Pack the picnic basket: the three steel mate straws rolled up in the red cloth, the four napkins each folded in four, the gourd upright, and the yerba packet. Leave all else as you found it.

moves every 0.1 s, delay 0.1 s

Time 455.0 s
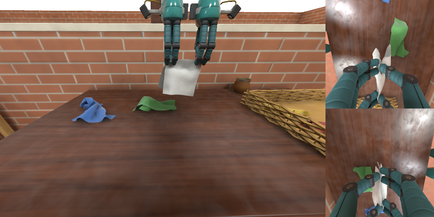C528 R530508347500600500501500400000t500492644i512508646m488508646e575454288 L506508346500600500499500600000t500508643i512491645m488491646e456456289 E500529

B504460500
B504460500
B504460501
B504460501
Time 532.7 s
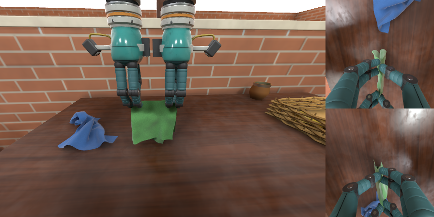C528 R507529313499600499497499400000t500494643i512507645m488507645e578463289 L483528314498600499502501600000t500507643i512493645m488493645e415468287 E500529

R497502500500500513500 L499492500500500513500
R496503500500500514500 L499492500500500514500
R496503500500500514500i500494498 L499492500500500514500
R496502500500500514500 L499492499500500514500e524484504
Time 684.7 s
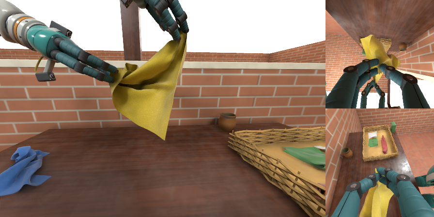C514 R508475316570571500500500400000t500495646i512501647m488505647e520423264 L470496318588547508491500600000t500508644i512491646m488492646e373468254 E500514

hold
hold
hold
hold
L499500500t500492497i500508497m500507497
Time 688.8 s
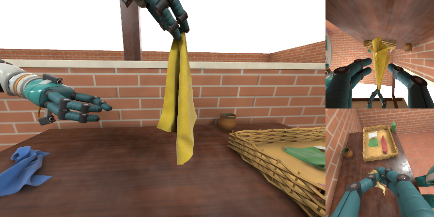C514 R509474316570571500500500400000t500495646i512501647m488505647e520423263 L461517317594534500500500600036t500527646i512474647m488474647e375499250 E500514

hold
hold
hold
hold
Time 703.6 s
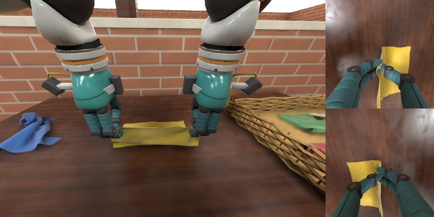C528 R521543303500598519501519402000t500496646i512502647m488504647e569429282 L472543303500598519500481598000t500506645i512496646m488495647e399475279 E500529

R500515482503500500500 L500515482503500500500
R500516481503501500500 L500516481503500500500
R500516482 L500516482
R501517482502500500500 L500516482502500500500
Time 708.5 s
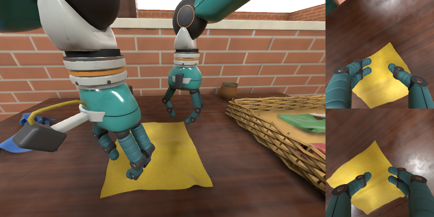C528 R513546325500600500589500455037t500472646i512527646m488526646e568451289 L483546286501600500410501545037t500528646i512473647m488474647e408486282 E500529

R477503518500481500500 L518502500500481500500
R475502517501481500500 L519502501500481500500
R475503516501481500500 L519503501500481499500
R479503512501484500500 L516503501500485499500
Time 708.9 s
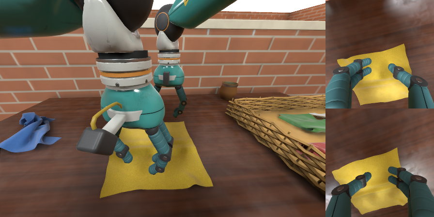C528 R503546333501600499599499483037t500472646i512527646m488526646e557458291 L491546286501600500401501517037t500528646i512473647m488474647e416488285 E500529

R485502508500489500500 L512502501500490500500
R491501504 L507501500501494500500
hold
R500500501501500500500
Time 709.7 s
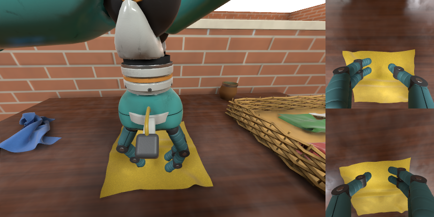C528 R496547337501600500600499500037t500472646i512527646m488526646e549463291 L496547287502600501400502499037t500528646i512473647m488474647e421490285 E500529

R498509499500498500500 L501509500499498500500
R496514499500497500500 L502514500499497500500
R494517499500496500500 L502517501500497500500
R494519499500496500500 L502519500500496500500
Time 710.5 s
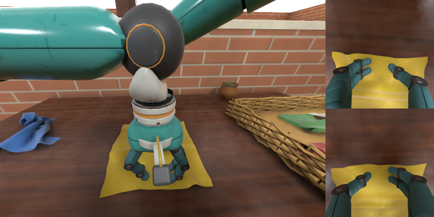C528 R493559336501600500600499509037t500472646i512527646m488526646e544471290 L498559287501600500400501491037t500528646i512473647m488474647e423497284 E500529

R499502499500499500500
hold
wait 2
R500501500 L500501500
R500503500 L500503500
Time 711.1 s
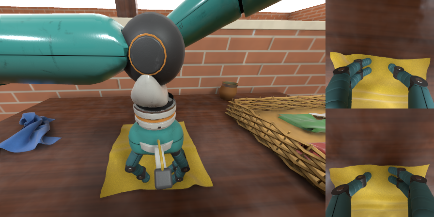C528 R492560336501600500599499511037t500472646i512527646m488526646e543472290 L498560287501600500400501491037t500528646i512473647m488474647e423497283 E500529

R500505500 L500504500
R500505500 L500504500
R500505500 L500505500
hold
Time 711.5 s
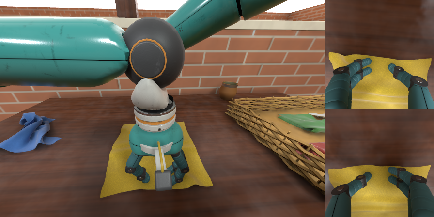C528 R492561336501600500599499510037t500473645i512527646m488526646e543473289 L498561287501600500400501491037t500528645i512473647m488474647e423498283 E500529

L500504500
hold
hold
R501504500t500499501i500499501 L500504500500500500500
R501503500 L500503500500500501500t500499500
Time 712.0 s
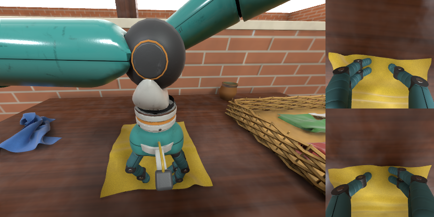C528 R492561336501600500599499510037t500473645i512527646m488527646e543474290 L498561287501600500400501491037t500528645i512474646m488474646e423498284 E500529

Rm500500501 L500503500500500502500m500499500
Rt500499501
hold
Li500499501m500498501
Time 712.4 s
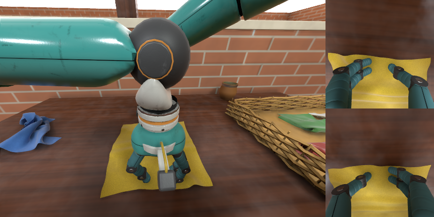C528 R492561336501600500599499510037t500473646i512526647m488526647e543473290 L498561287499600500400499491036t500527645i512474646m488475646e424498284 E500529

hold
Rm500500499 Lm500498501
Rt500498500
Rt500503499i500497499m500497499 Lt500498499i500501500m500501500
R500503500500500499500t500508498i500494498m500494499 L499503500499500500500t500493498i500505499m500505499
R500503500t500512497i500491498m500491499 Lt500488497i500508498m500508498
R501503500500500498500t500512497i500491498m500491498 L499503500500499500500t500488497i500509498m500509498
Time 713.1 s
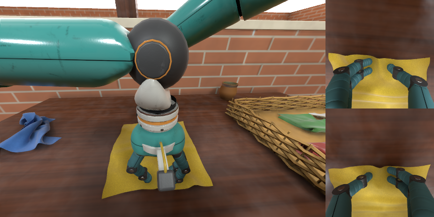C528 R492561336501600500599499510029t500477644i512523646m488522646e543473290 L498561287500600499400500491029t500523644i512477645m488477646e424498284 E500529

R501503500t500510497i500492498m500492498 L499503500t500491498i500508499m500508499
Rt500507499i500493499m500493499 L499503500500500499500t500494498i500506499m500506499
R500503500500500499500t500505499i500495499m500494499 Lt500495499i500505499m500506499
Rt500504500i500495500m500495500 L498503500t500496500i500504500
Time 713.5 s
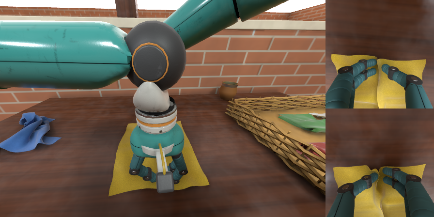C528 R492562336503600500599497510008t500489642i512513644m488514644e542474289 L498562287501600500400501490009t500512641i512486643m488486644e423498283 E500529

R500504500500500499500t500504500i500496500m500496500 L499503500500500500500t500497500i500504500m500504500
Ri500496500m500496500 L499504500500500499500t500497500i500503500m500503500
R500505499500500499500t500504499i500496499m500496499 Lt500497499i500504500m500504500
Rt500504499i500496499m500495499
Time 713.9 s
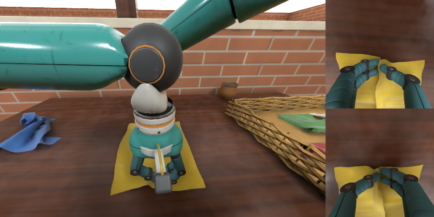C528 R492562336504600500599496510000t500492642i512509644m488510644e541474289 L498562287502600500400502490002t500508641i512490643m488490643e423499283 E500529

R500505500500500499500t500504499 L500504500500500499500t500497500
Ri500497500 L499504500t500497500i500503500m500503500
R500505500500500499500t500504499
R501504500500500499500i500497499m500495499 Lt500496500i500503500m500504500
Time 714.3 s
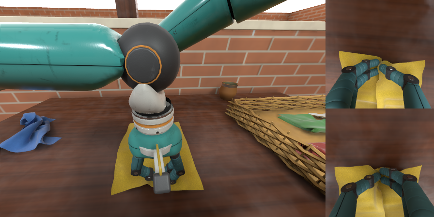C528 R492562336505600501599495510000t500493641i512508644m488509644e540474289 L498562287504600500401504490000t500507641i512491643m488491644e422499283 E500529

R501504500500500499500 L499504500499500500500t500496499i500504499
Rt500504499i500496499
L499504500500500500500t500495498i500505499m500505499
Rm500495499 L499503500
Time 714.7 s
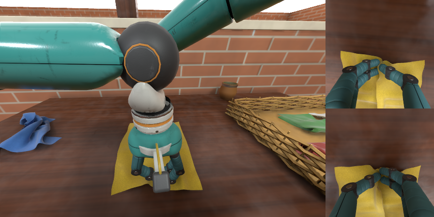C528 R492562336506600501599494510000t500494642i512507644m488509644e539474289 L498562287504600500401504490000t500507642i512492644m488492644e422499283 E500529

Rt500505499
Ri500496499m500494499 Lm500505498
Rt500505498 Lt500494498i500504499
Rt500506498i500495499
Rm500493498
Lm500506498
Ri500495498 Li500505498
Rt500506497m500493498
R500501501
R500502500
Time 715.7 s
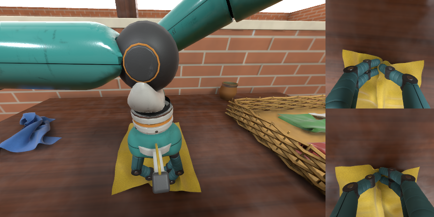C528 R492562336506600501599494510000t500494643i512506645m488507645e539474289 L498561287504600500401504490000t500506642i512493644m488492645e421499283 E500529

R500503500i500495498
R500502499500500501500t500505498
R500500499
R500499500499501501500
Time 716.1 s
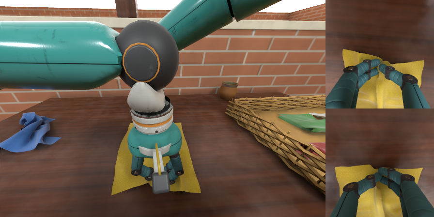C528 R492561336506600501599494510000t500496642i512505644m488506645e540474289 L498561287504600500401504490000t500506642i512493644m488492645e421499283 E500529

R500498500499501502500t500505498
R501497500t500502500i500499500m500497499
R500497500500500501500t500495502i500505502m500503501
R500497500t500486504i500513503m500512502
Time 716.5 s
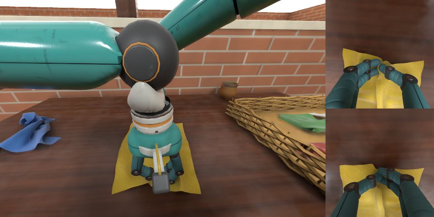C528 R493560336504600500599496510000t500497642i512504644m488504645e541473289 L498561287504600500401504490000t500506642i512493644m488492645e421499283 E500529

R500497500500500501500t500490503i500508502m500507502
R500497501t500486502i500512501m500512501
R500497501t500496500i500504500m500504500
R500498500500500501500t500490500i500510500m500511500
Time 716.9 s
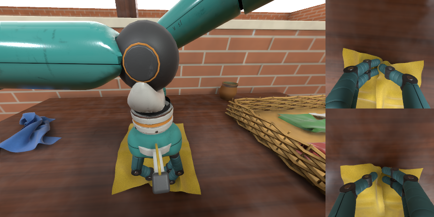C528 R492559336503600500600497510012t500485645i512514646m488514647e543471290 L498561287504600500401504490000t500506642i512493644m488492645e421499283 E500529

R500499500t500491500i500510500m500510500
hold
R500500500
Rt500498500
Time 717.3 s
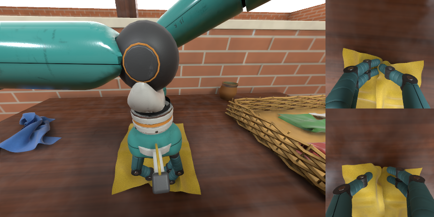C528 R492558336502600500600498510034t500474646i512525646m488525647e543471290 L498561287504600500401504490000t500506642i512493644m488492645e421499283 E500529

hold
hold
R501501498
R501501495
R502501493t500504499i500497499m500497499
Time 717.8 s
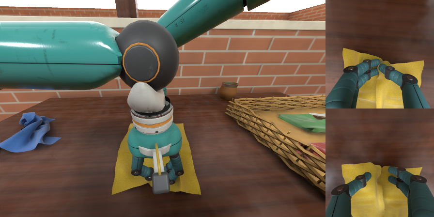C528 R493558335502600500600498510037t500472646i512526646m488526647e544470290 L498561287504600500401504490000t500506642i512493644m488492645e421499283 E500529

R503501491499500501500t500503500i500498500m500498500
R503503491t500503499i500498500m500498500
R503505493t500501501
R502507496t500503500i500498500m500498500
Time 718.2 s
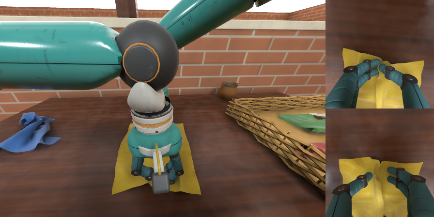C528 R494558331501600500600499510032t500476645i512524646m488524646e547469291 L498561287504600500401504490000t500506642i512493644m488492645e421499283 E500529

R501506499t500500501i500499500m500499500
R500504500t500499500
hold
hold
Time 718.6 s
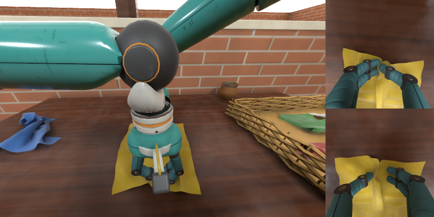C528 R494560331501600500600499510031t500476646i512523646m488523646e548469291 L498561287504600500401504490000t500506642i512493644m488492645e421499283 E500529

hold
R500501500
R500502500
R500503500
R500503501
R500504500
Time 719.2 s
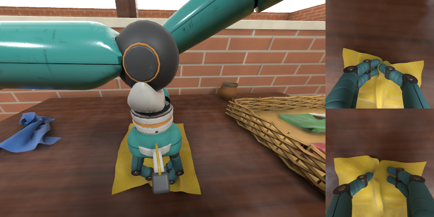C528 R494561331501600500600499510031t500476645i512523646m488523646e548470291 L498561287504600500401504490000t500506642i512493644m488492645e421499283 E500529

R500504500
R500504500500500500500
Ri500500501
Rm500501501
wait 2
R501503500t500498501
R500503500500500499500
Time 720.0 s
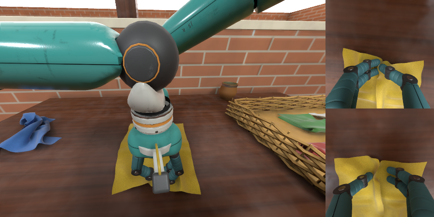C528 R494561331501600500600499510030t500476645i512523646m488523647e548470291 L498561287504600500401504490000t500506642i512493644m488492645e421499283 E500529

R500503500
Ri500501500
Rm500501500
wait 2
Rt500501500i500498500m500498500
R501502500500500499500t500507498i500494498m500494498
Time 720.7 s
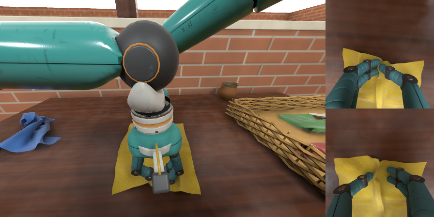C528 R494561331501600500600499510031t500476645i512523647m488523647e547470291 L498561287504600500401504490000t500506642i512493644m488492645e421499283 E500529

Rt500511496i500491497m500490497
R500503500500500499500t500512496i500491497m500490497
R500502500500500499500t500509498i500493499
R500500500500500499500i500495499m500495499
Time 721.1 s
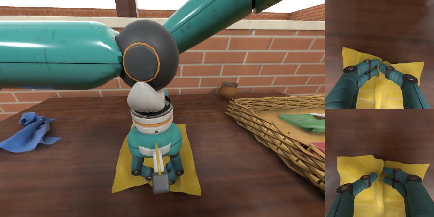C528 R494562331502600500599498510010t500487642i512515644m488514644e547470290 L498561287504600500401504490000t500506642i512493644m488492645e421499283 E500529

R500501501500500499500t500504500i500496500m500496500
R500502501500500499500t500504500i500496500m500496500
R500504500t500504499i500496500m500496500
R500504500500500499500t500504499i500495499m500496499
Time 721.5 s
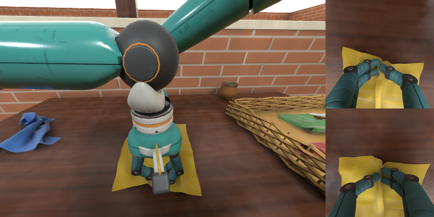C528 R494562331504600500599496510001t500492642i512510644m488510644e546470290 L498561287504600500401504490000t500506642i512493644m488492645e421499283 E500529

Rt500504499i500495499m500495499
R500504500500500499500i500495499
Rt500505499
R500504499499500499500i500494499m500495499
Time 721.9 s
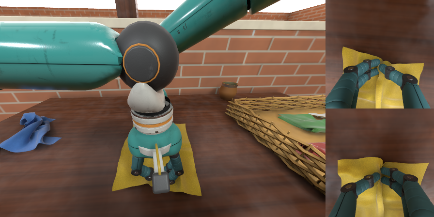C528 R494562331505600501599495510000t500492642i512510645m488509644e545471290 L498562287504600500401504490000t500506642i512493644m488492645e421499283 E500529

Ri500494498
R500503500500500499500t500506498m500494498
Ri500493498
hold
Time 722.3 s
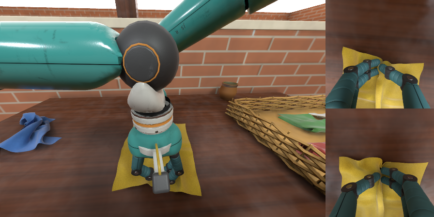C528 R494562331506600501599494510000t500493642i512510645m488509645e544471290 L498561287504600500401504490000t500506642i512493644m488492645e421499283 E500529

Rm500493498
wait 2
R500501500t500507497
R501501500499500501500
R501500500i500493497
R500498500500501502500
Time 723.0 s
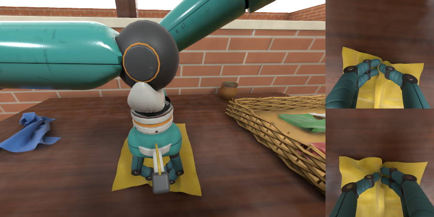C528 R494561331506600500599494510000t500493643i512509645m488508645e545470290 L498561287504600500401504490000t500506642i512493644m488492645e421499283 E500529

R500497500
R500497500500500502500
R502498500t500504499i500495499m500496499
R504499501499500501500t500496501i500502500m500502500
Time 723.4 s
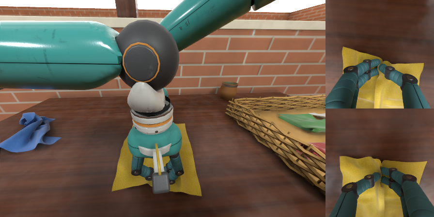C528 R494560331503600500600497509000t500493643i512509645m488508645e547469290 L498561287504600500401504490000t500506642i512493644m488492645e421499283 E500529

R504500501499500501500t500491502i500506501m500506501
R504500500500500502500t500491502i500507501m500507501
R504500500t500491502i500508501m500508501
R504500501500500501500
